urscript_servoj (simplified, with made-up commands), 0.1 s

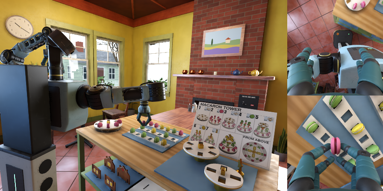R joints 111 69 -116 107 -86 82 -80, 451 -334 103, 0 -1 -100, 43 -90 1, 18, tips 19 -16 131, 19 18 131, -19 10 128, -19 -10 128. L joints 170 52 -98 115 -19 115 -13, 179 181 453, 0 0 -100, 0 -100 0, 112, tips 19 66 131, 19 -66 131, -19 -66 131, -19 66 131. Torso joints 626. Base. Camera -514 -678 451, 93 34 -14, 35 -94 3
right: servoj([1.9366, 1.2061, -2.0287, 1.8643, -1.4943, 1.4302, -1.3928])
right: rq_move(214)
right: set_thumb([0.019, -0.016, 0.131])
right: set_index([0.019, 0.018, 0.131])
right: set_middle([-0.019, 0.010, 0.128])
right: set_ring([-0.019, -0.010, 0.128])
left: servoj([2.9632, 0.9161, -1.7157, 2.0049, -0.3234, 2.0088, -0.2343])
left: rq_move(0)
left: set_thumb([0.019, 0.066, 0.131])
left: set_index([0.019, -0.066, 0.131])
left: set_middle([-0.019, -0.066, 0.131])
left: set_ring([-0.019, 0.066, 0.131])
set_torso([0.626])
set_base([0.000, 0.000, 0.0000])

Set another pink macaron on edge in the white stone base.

right: servoj([1.9000, 1.0268, -1.9818, 1.9049, -1.4554, 1.3931, -1.6080])
right: rq_move(247)
right: set_thumb([0.019, -0.011, 0.129])
right: set_index([0.019, 0.010, 0.128])
right: set_ring([-0.019, -0.009, 0.128])
left: servoj([2.9631, 0.9197, -1.7161, 2.0108, -0.3238, 2.0054, -0.2335])
set_torso([0.627])
set_base([0.000, 0.000, -0.0001])
